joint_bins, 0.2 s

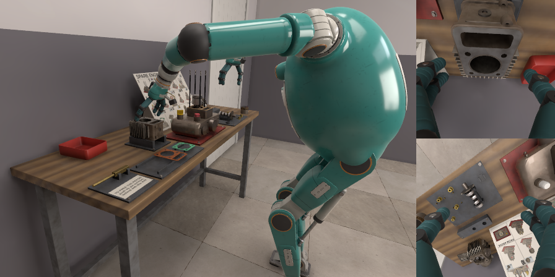R joints 80 74 -47 117 88 -94 0, 462 -236 911, 7 4 -100, 48 88 7, 103, tips 0 -61 146, 12 59 147, -12 60 147. L joints 85 64 -72 95 57 -60 -30, 638 239 808, 50 -1 -87, 1 100 0, 110, tips 0 64 145, 12 -63 146, -12 -62 147. Torso joints 418. Base. Camera 7 1038 1063, 39 -86 -33, -91 -42 4

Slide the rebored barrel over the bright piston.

131 127 126 118 135 118 96 209 128 128 128 128 128 128 128 128 128 128 128 128 128 128 128 128 224 128 128 128 128 128 128 128 128 128 128 128 128 128
